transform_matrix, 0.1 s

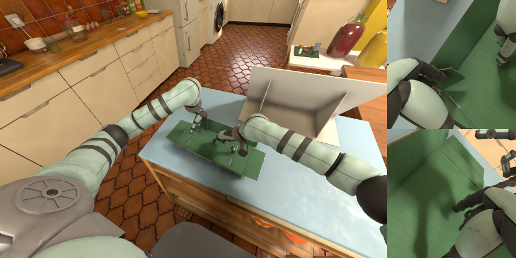R 497 105 11, 0 -1 -100, 21 98 -1, 56, tips 12 -6 102, 13 88 104, 5 37 62. L 512 229 64, -37 8 -93, -90 21 38, 60, tips 13 10 103, 13 -89 104, 5 -37 62. Base. Camera 143 36 543, 56 33 -76, 44 -90 -7
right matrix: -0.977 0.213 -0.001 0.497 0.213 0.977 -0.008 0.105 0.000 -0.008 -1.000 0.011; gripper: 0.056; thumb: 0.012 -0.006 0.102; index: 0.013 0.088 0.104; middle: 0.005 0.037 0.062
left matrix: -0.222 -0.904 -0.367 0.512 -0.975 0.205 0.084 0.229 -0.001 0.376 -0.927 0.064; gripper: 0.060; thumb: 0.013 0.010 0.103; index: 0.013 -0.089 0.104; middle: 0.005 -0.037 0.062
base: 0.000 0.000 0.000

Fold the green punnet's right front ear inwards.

right matrix: -0.979 0.201 -0.013 0.494 0.202 0.978 -0.053 0.103 0.002 -0.055 -0.999 -0.003; gripper: 0.041; thumb: 0.012 -0.005 0.103; index: 0.018 0.073 0.107; middle: 0.005 0.037 0.063
left matrix: -0.222 -0.903 -0.368 0.509 -0.975 0.206 0.082 0.243 0.002 0.377 -0.926 0.068; thumb: 0.014 0.010 0.103
